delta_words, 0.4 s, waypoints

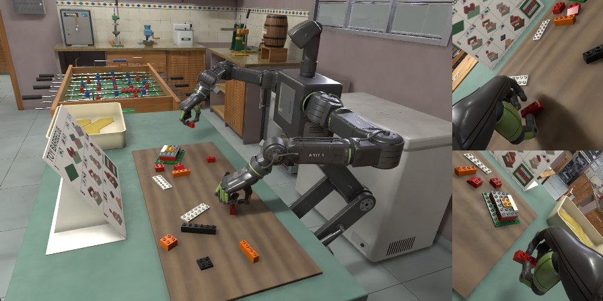R -144 493 1337, -1 100 2, -83 0 -55, 4, tips 16 33 106, 19 59 108, 7 45 63, -10 43 56, -22 41 51. L 41 551 805, 0 100 1, 100 1 -2, 15, tips 17 -26 107, 17 -68 107, 7 -43 74, -10 -40 66, -21 -39 60. Base. Camera 581, 2 42 91, 100 -4 0

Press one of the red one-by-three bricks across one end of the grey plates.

R left 33 up 1 near 64 ccw 22 close 4t500504498i500493496m500500500r500499500l500500500 L left 1 down 13 open 1t500501500i500500500m500500500r500500500l500500500 B500500500
